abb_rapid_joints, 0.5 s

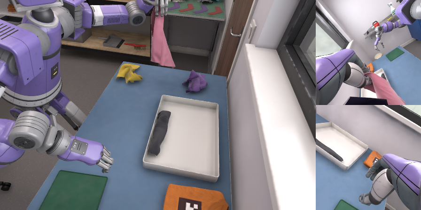R joints 10 62 31 124 74 -77 12, 407 -356 203, -2 14 -99, 99 17 0, 46, tips 15 16 125, 21 77 126, 4 77 125, -12 78 122. L joints 99 43 -15 84 110 -114 -33, 459 236 453, 2 -26 -97, -8 96 -26, 0, tips 12 -46 124, 22 -51 126, 1 -51 125, -12 -47 122. Torso joints 432. Base. Camera 651 -633 762, -15 71 -69, 97 23 3
T_ROB_R: MoveAbsJ [9.9,62.3,30.7,124.0,74.1,-76.6,12.3], vmax, fine, tool0;
T_ROB_R: g_MoveTo 46.0;
T_ROB_R: Set_thumb [15.1,16.2,124.5];
T_ROB_R: Set_index [20.8,77.0,125.5];
T_ROB_R: Set_middle [4.2,77.4,125.4];
T_ROB_R: Set_ring [-12.5,78.2,121.9];
T_ROB_L: MoveAbsJ [99.5,42.9,-14.6,83.9,110.2,-113.9,-32.9], vmax, fine, tool0;
T_ROB_L: g_MoveTo 0.0;
T_ROB_L: Set_thumb [12.3,-45.7,123.6];
T_ROB_L: Set_index [21.6,-51.5,126.0];
T_ROB_L: Set_middle [1.3,-51.0,125.2];
T_ROB_L: Set_ring [-12.0,-46.8,121.9];
Set_torso [431.9];
Set_base [0.0,0.0,0.0];

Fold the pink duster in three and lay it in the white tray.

T_ROB_R: MoveAbsJ [10.7,63.1,29.1,123.4,74.1,-76.0,12.8], vmax, fine, tool0;
T_ROB_R: g_MoveTo 46.2;
T_ROB_R: Set_thumb [15.2,15.9,124.6];
T_ROB_R: Set_index [20.8,76.4,125.5];
T_ROB_R: Set_middle [4.1,77.9,125.5];
T_ROB_R: Set_ring [-12.5,78.5,121.9];
T_ROB_L: MoveAbsJ [99.7,42.6,-14.9,82.7,109.7,-114.1,-33.9], vmax, fine, tool0;
T_ROB_L: g_MoveTo 0.5;
T_ROB_L: Set_thumb [19.9,-82.3,102.2];
T_ROB_L: Set_index [17.9,-27.0,113.4];
T_ROB_L: Set_middle [4.7,-39.7,119.0];
T_ROB_L: Set_ring [-12.1,-47.6,121.9];
Set_base [-76.5,-37.9,0.0];
